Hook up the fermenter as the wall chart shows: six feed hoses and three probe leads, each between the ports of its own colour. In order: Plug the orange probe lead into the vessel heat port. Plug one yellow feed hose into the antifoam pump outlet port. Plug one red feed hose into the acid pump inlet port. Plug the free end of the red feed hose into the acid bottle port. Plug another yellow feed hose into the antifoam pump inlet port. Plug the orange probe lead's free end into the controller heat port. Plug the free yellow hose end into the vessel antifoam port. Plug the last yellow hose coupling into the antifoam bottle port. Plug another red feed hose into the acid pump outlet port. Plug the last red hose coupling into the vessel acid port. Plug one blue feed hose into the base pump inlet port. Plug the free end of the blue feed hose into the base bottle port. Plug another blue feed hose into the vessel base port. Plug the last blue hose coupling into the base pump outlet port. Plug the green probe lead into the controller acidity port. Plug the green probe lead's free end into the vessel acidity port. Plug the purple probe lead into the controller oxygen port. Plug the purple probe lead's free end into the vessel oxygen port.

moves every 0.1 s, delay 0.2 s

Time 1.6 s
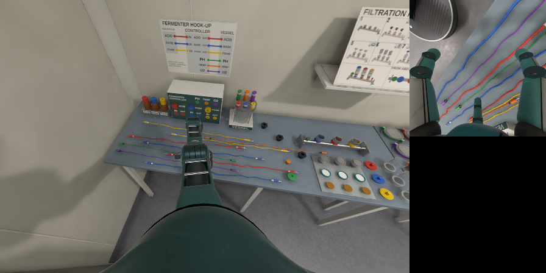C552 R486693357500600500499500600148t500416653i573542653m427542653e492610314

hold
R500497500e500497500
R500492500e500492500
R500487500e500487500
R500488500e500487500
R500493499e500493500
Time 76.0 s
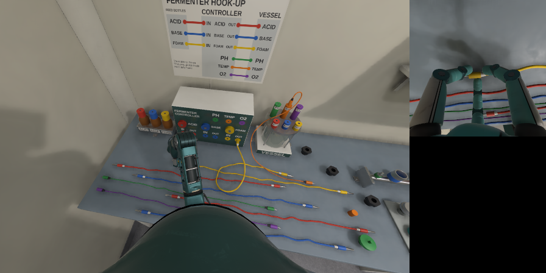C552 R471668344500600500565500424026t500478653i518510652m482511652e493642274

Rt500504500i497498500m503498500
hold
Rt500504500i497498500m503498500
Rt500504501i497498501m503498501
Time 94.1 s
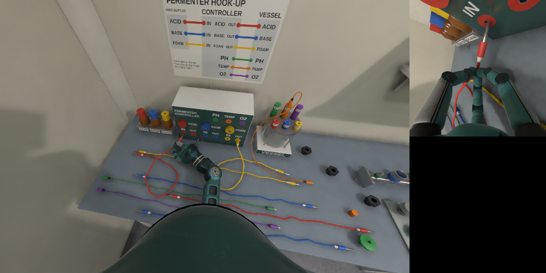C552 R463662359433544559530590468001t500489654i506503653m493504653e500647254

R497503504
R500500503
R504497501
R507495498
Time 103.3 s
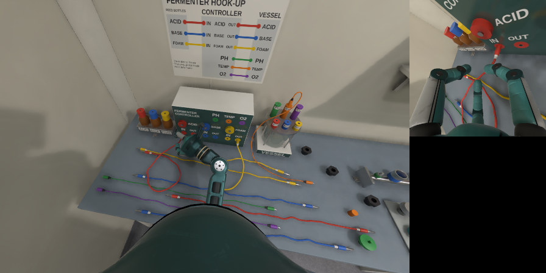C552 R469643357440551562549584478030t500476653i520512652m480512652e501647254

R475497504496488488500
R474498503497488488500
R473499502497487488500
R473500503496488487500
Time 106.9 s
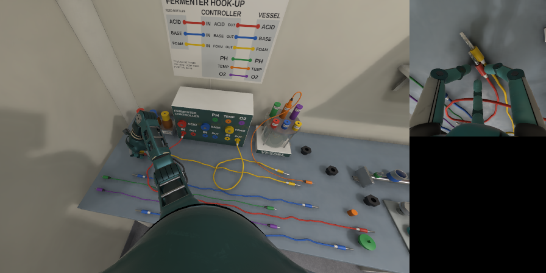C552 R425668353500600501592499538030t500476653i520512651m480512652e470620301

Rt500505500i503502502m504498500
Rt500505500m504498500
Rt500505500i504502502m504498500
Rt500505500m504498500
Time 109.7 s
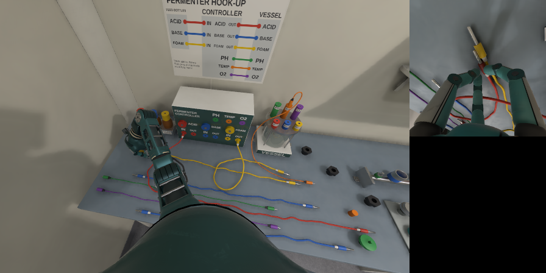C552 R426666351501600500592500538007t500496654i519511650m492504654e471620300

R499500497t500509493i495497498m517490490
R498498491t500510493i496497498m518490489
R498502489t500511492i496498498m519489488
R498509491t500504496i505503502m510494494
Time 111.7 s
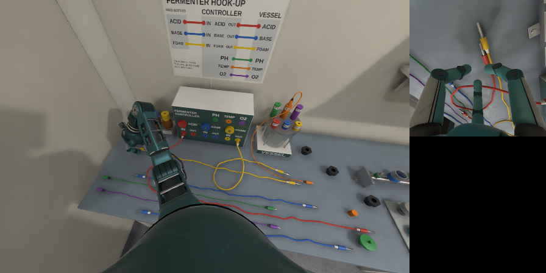C552 R426656352501600500592500538031t500477653i521512653m480512653e470617302

R502510504501502500500
R505519507501504500500
R505520506500504500500
R503518503500503500500
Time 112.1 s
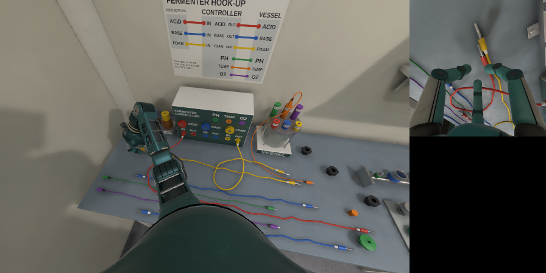C552 R426659353501600500593499536031t500477653i521512653m480512653e470617302

R501514501
R500511499
R499506495
R498504490
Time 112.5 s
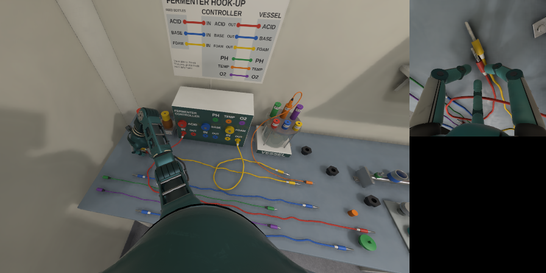C552 R427666354501600500594499533031t500477653i521512653m480512653e472619301

R498507492i499500500
R499511496i498499499
R499511497t500504500i498499500m503498500
Rt500506500i500500501m505497500
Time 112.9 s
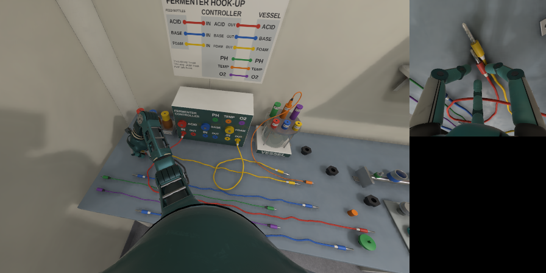C552 R427668353500600502595499533032t500477653i522513653m480512653e471621300

Rt500506500i501501501
Rt500506500m505497500
Rt500506500i502501501m505497500
Rt500506500i502501502m505497500
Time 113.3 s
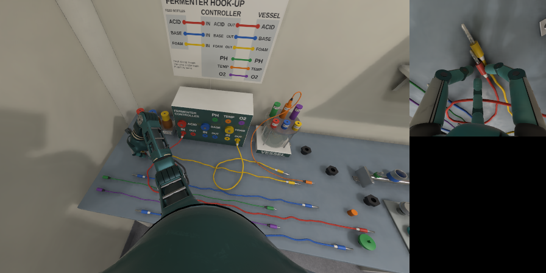C552 R426668353500600502595499533024t500483653i522513651m484509653e471621299

Rt500506500i503502502m505497500
Rt500506500m505497500
Rt500506500m505497500
Rt500506499i503502502m505497499
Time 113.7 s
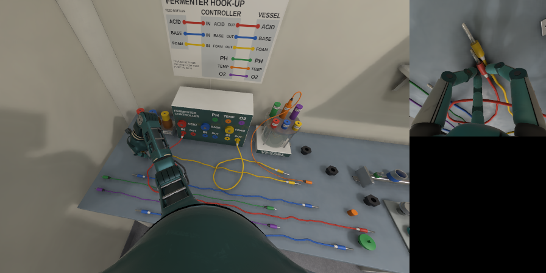C552 R426668353500600502595499533016t500490653i523513651m490506653e471622299

Rt500507499m506497499
Rm507496499
Ri504502502
Rt500506497i500500501m506496496
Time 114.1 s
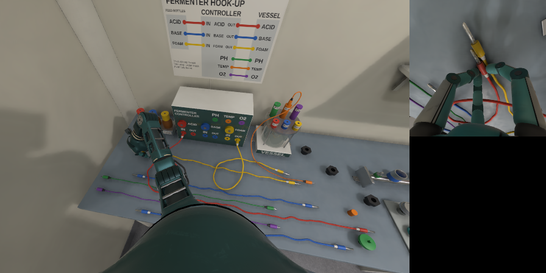C552 R426668353501600502595499533011t500494654i524514650m492505654e471622299

Rt500513493i492496498m514492491
Rt500518490i485492495m520488486
Rt500519489i483490494m523487484
Ri487493495
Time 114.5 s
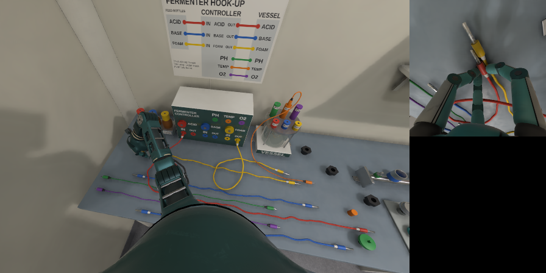C552 R426668353500600502594499533009t500496654i522513650m493504654e471621299

Rt500519489
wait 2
R500500498
R500494498
R499493500
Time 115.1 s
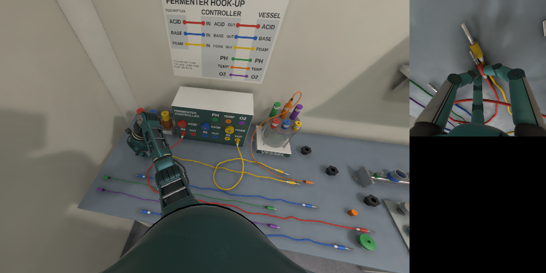C552 R426668353500600501594499533006t500496654i519511649m493504654e471621300

Rt500517490i492496496m521488486
hold
Ri492495496
R500500499t500518490i491495496
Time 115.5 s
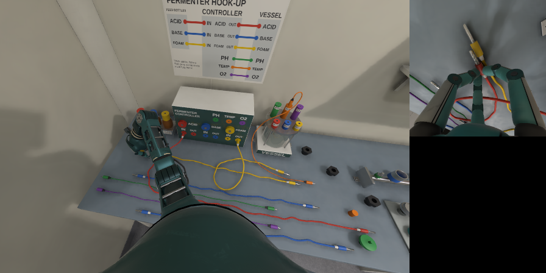C552 R427666352501600500594499533004t500496654i517510649m493504654e472621299

R499499495m522487485
R498499490i490494495
R498504490t500519489m523487484
R498509493
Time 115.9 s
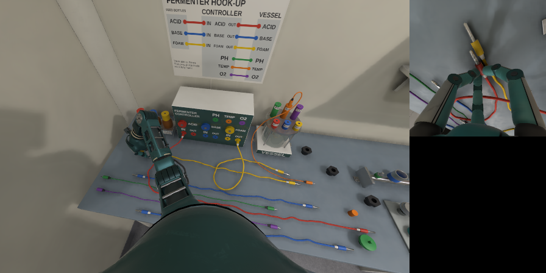C552 R427666351501600500594499533005t500496654i517510649m493504654e472622299

R499507497t500510493i493496497m515492489
Rt500493497i499499501m499501496
Rt500483499i503502503m488507499
Rt500482500m487508500
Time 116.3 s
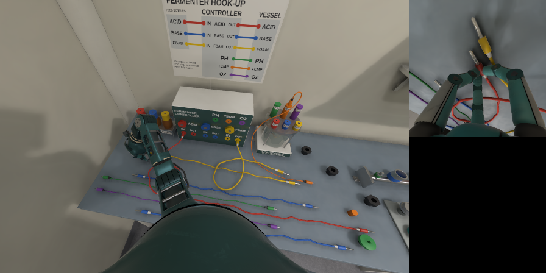C552 R426668348501600501594499533005t500496654i517510649m493504654e472624297

Ri504502503
Ri502501501
hold
R500498501
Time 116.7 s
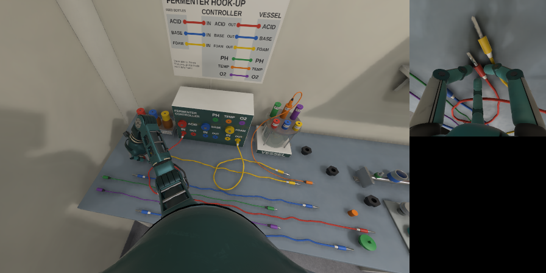C552 R426668348501600500594499533028t500478653i520512652m482511653e472624296

R501489505i499500500
R502478508
R503472510
R503474510
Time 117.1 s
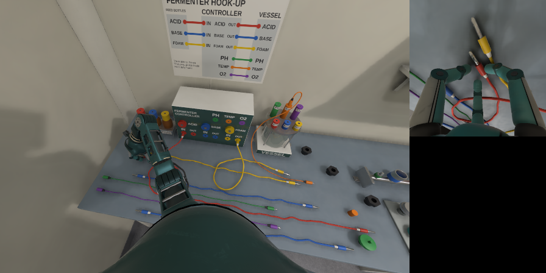C552 R426666349501600500594499533031t500476653i521512653m480512653e472623297

R502484506
R501495502
hold
hold
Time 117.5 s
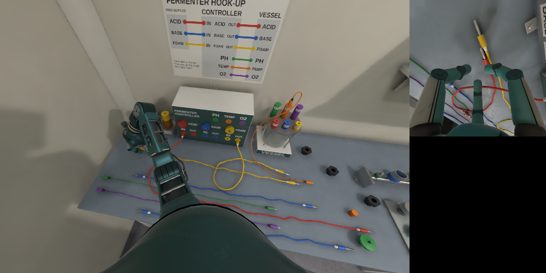C552 R427656352501600500594499533030t500476653i520512653m480512653e471619301

R505509502500502501500
R510518504500504501500
R510521503
R506518502500502500500
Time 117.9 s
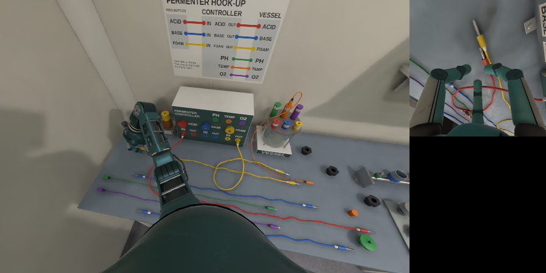C552 R428658353500600500595500532030t500476653i520512653m480512653e472619301

R503515501
R500511500
R498507495
R497504491
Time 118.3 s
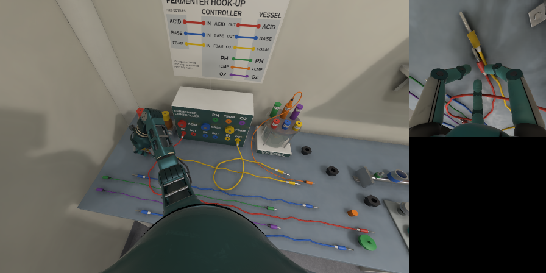C552 R431665354500600500596500528030t500476653i520512653m480512653e474622300

R498507492
R499511496
R499511497t500503500i499500500m503498500
Rt500506500i501500501m505497500
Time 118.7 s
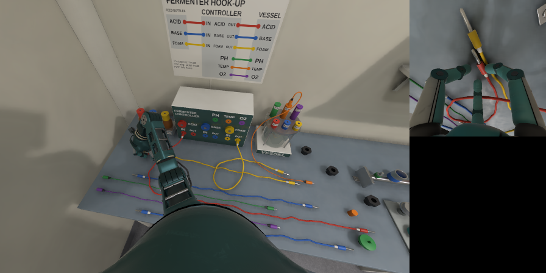C552 R430667352500600501596500528032t500476653i522513653m480512653e474623298

R499510496497500500500
Rt500506500i502501501m505497500
Rt500506500m505497500
Rt500506500i502501502m505497500
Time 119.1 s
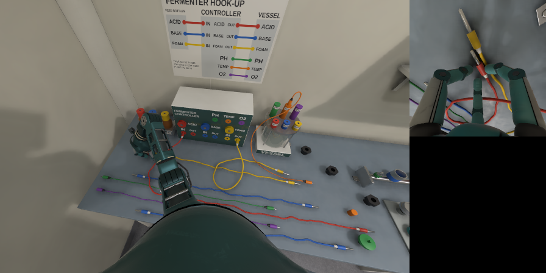C552 R429668353500600502596500528026t500481653i522512651m483510653e474624298

Rt500506500i503502502m505497500
Rt500506500m505497500
Rt500506500i503502502m505497500
Rt500506499i503502502m506497499
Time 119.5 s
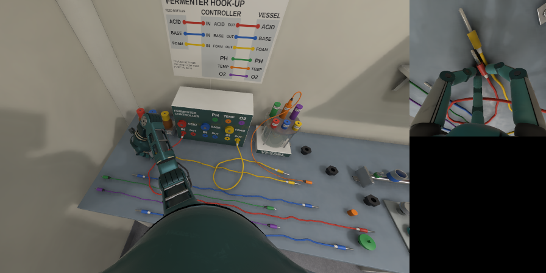C552 R429668353499600502596500528017t500489653i523513651m489506653e474624298

Rt500506499i504502502m506497499
Rt500506499m507496499
Rt500506499
Rt500506496i499499501m508495495
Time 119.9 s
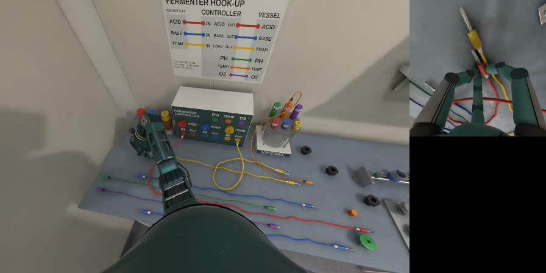C552 R429668352499600502596500528012t500494653i524514650m493504654e474624298

Rt500513493i491495498m515491490
Rt500518489i484491494m522488484
Rt500519489i483490494m523487484
Rt500517490i489494496m521488485
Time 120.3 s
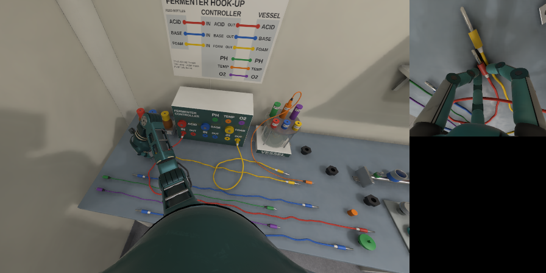C552 R429668352499600502596500528010t500494654i523513650m494504654e474624298

Rt500516491i493496497m519489487
Rt500511494i498499500m514492492
R499504498t500509496i501501501m510494494
R499496498
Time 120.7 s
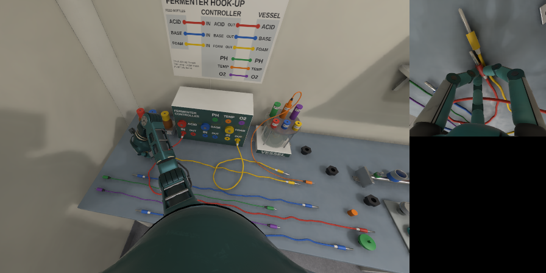C552 R429668352499600501596500528005t500495653i518510649m494503653e474624298

R499493499
R500494500
Rt500510495i498499500m513493493
Rt500505499i503502503m505497499
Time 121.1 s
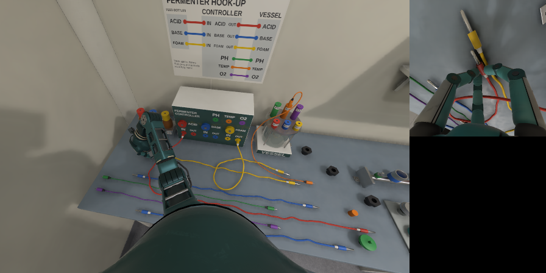C552 R430667351500600500596500528007t500495654i519511650m493504654e474623298

Rt500503499i501500503
Rt500501498i499500502m503498498
R498500496i496498501
R497499491t500502498i495497500
